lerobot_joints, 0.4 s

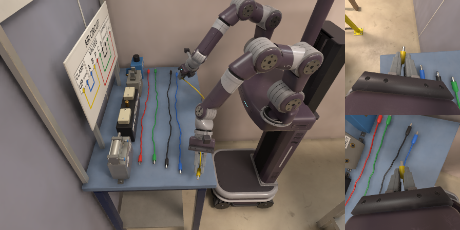R joints -17 -5 59 89 120 -39 126, 450 -196 92, 36 -46 -81, -85 -53 -7, 14. L joints 11 -1 66 84 105 -40 130, 406 397 65, 13 66 -74, 98 -21 -3, 14. Torso joints 677. Base. Camera 498 835 787, 1 -72 -70, -100 1 -2
{"right_j1.pos": -17.0, "right_j2.pos": -4.7, "right_j3.pos": 59.3, "right_j4.pos": 89.1, "right_j5.pos": 120.1, "right_j6.pos": -38.9, "right_j7.pos": 125.6, "right_grip.pos": 15, "left_j1.pos": 10.8, "left_j2.pos": -1.4, "left_j3.pos": 66.1, "left_j4.pos": 84.4, "left_j5.pos": 105.0, "left_j6.pos": -40.3, "left_j7.pos": 130.4, "left_grip.pos": 14, "t1.pos": 676.9, "forward.pos": 0.0, "left.pos": 0.0, "turn_left.pos": 0.0}

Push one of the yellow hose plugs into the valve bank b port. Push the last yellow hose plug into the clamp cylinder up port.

{"right_j1.pos": -23.3, "right_j2.pos": 1.6, "right_j3.pos": 52.1, "right_j4.pos": 87.1, "right_j5.pos": 121.6, "right_j6.pos": -33.3, "right_j7.pos": 117.6, "right_grip.pos": 0, "left_j1.pos": 9.9, "left_j2.pos": -1.3, "left_j3.pos": 63.5, "left_j4.pos": 82.0, "left_j5.pos": 103.2, "left_j6.pos": -36.2, "left_j7.pos": 113.4, "left_grip.pos": 0, "t1.pos": 680.6, "forward.pos": -0.1, "left.pos": 0.0, "turn_left.pos": 0.0}
